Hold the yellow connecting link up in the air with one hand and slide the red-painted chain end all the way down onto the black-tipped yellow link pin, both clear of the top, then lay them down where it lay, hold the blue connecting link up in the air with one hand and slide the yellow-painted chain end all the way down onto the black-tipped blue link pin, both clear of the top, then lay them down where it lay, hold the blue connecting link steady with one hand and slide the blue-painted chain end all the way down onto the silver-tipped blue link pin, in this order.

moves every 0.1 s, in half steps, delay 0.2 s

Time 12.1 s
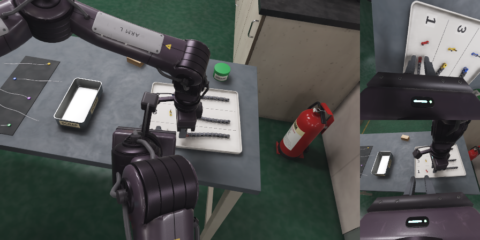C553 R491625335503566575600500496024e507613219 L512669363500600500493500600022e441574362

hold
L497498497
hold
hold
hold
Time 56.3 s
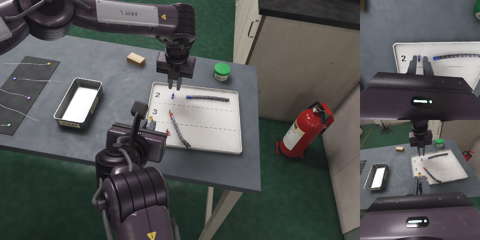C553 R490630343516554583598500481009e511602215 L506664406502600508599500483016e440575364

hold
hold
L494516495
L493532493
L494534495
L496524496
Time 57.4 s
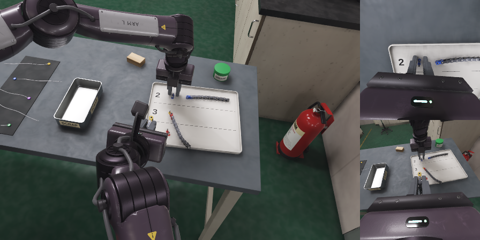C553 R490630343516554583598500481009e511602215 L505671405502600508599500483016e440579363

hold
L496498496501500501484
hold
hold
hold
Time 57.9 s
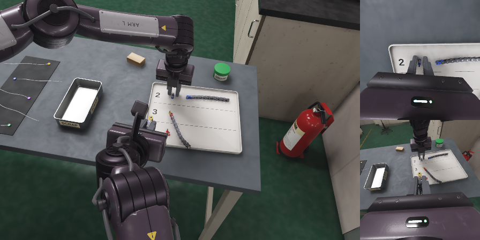C553 R490630343516554583598500481009e511602215 L505672405501600509599500483016e441579363

hold
hold
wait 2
L495476493
L495456488500502500500
L491446468500506500500
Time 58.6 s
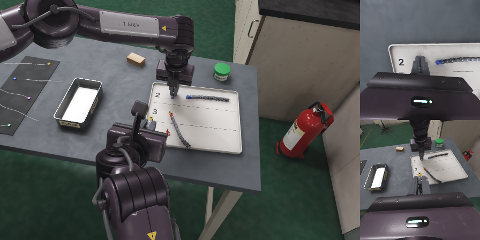C553 R490630343516554583598500481009e511602215 L505672405501600509599500483002e441579363

L488444447500510500500
L489440431500514500500
L488442423499514501500
L488442420499514501500
L490442421499516501500
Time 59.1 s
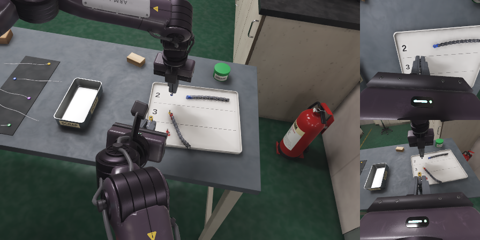C553 R490630343516554583598500481009e511602215 L504658395503600509597500475002e433567369

L490442421500516500500
L490442421500516500500e492460488
L487446424499514501500e495456482
L486452426499512501500e497454479
L480466432499508501500e495464485
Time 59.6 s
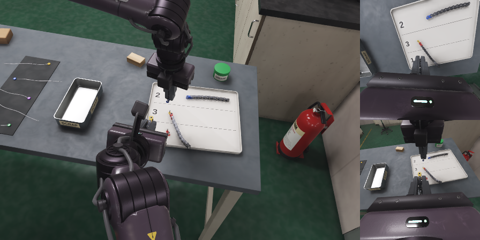C553 R490631343516554583598500481009e511602215 L501642374504600509592500461002e426555370

L477482439500506500500
L477494450
L481498461
L487498478
hold
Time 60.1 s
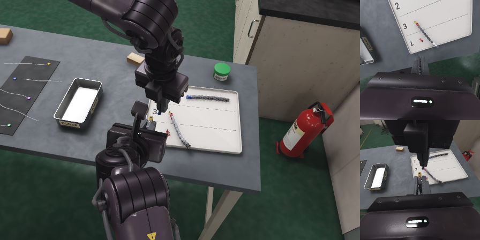C553 R490630343516554583598500481009e511602216 L496634357504600508589500454002e423547367

hold
hold
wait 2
L499500499
hold
hold
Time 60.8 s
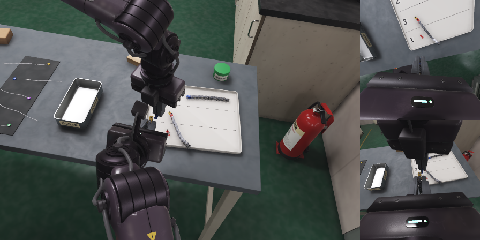C553 R490630343516554583598500481009e511602216 L495634354504600508589500455002e422547368

hold
R503498508
R508500521501500499500
R510500522
R508502515
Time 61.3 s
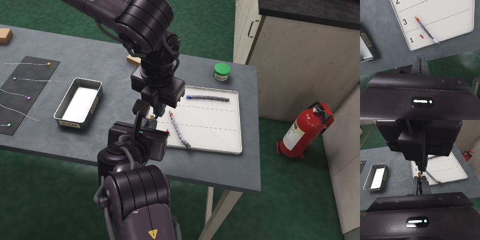C553 R491630344516554583598500481009e511602216 L495634354504600508589500455002e422547368

R503500508
R500498500499500499500
hold
hold
hold
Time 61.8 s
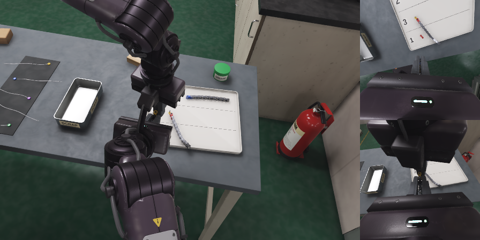C553 R493631348517554583598499481009e510602219 L495634354504600508589500455002e422547368

hold
hold
hold
hold
R499500499
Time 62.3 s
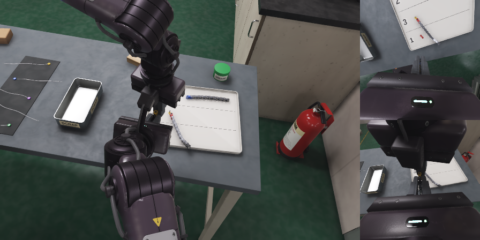C553 R493631348517554583598499481009e511602219 L495634354504600508589500455002e422547368

hold
hold
R499498499
hold
hold
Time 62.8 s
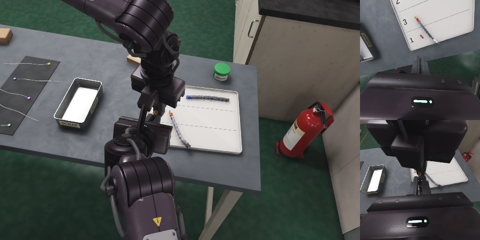C553 R493631348517554583598499481009e510602220 L495634354504600508589500455002e422547368

hold
hold
R497502497
R499504499
R500504497
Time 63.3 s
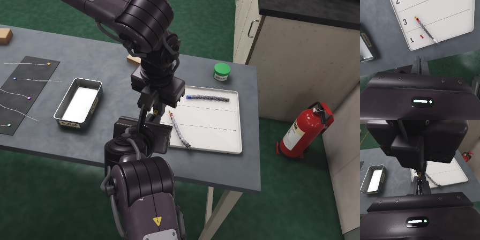C553 R493631348517554583598499481009e510602220 L495634354504600508589500455002e422547368

hold
hold
hold
hold
hold
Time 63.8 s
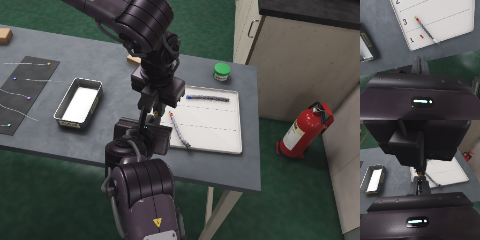C553 R493632348517554583598499481009e510603219 L495634354504600508589500455002e422547368

R499504499
R499510499
R499512499499500501500
R497510497
R497506497
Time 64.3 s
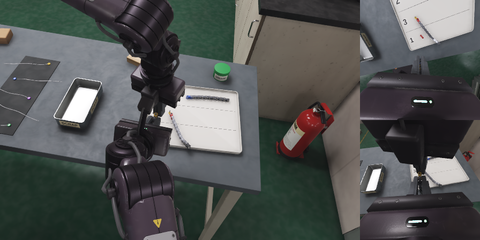C553 R493634348516554582598499481009e510603219 L495634354504600508589500455002e422547368

hold
L500498497
hold
hold
hold
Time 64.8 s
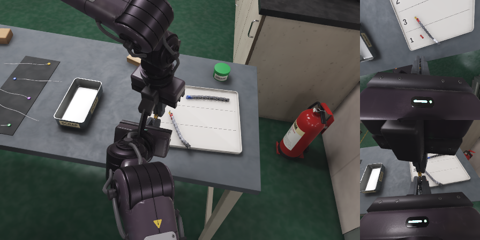C553 R493635348516555582598499481009e510604219 L495635354504600508589500455002e423547368

R497498497500500500513
hold
hold
hold
hold
